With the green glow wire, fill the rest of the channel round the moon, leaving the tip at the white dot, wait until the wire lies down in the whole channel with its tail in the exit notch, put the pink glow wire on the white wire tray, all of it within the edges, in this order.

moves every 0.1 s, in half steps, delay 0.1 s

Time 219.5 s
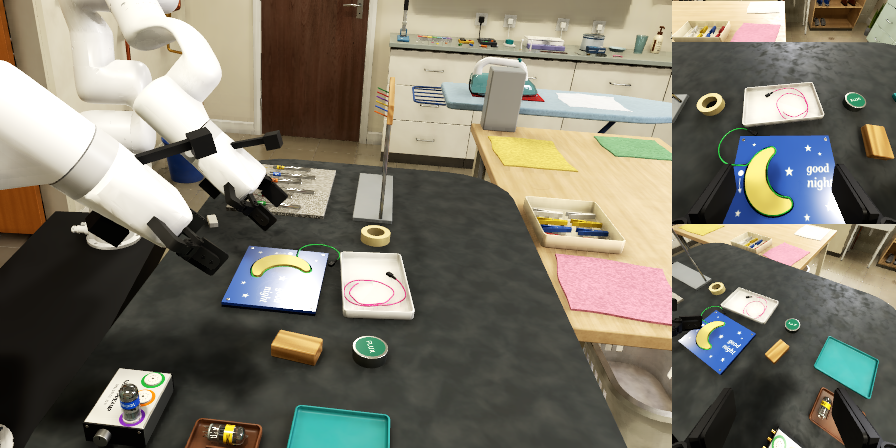C526 R466583400564570532545500411089e325557360 L481605471574567492489500401089e383526556

hold
hold
hold
hold
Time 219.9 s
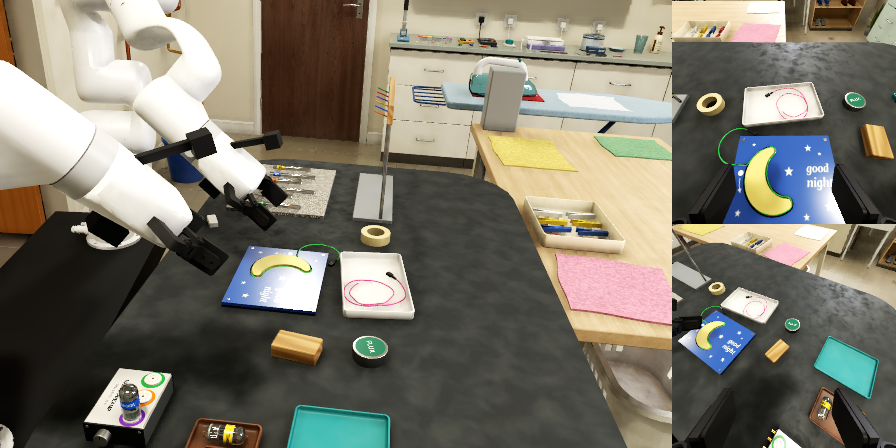C526 R466583399564570532545500411089e325557360 L481605471574567492489500401089e383526556

hold
hold
hold
hold
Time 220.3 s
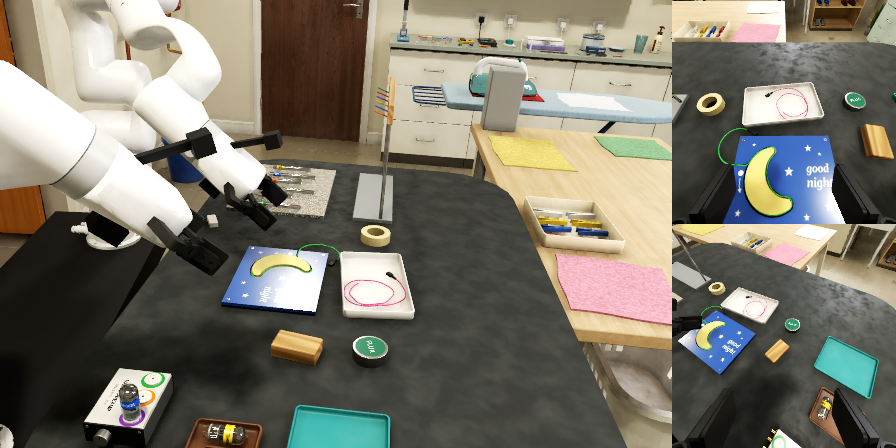C526 R466583400564570532545500411089e325557360 L481605471574567492489500401089e383526556

hold
hold
